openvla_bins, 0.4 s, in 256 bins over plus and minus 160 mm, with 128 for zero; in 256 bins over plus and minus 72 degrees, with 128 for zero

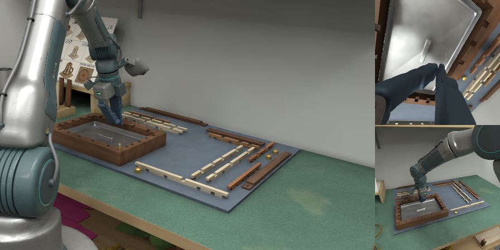R -227 -11 1330, 8 88 47, 43 -45 78, 2. Base. Camera 506, 6 -95 -32

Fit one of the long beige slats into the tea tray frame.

195 118 156 131 99 93 0 128 128 128
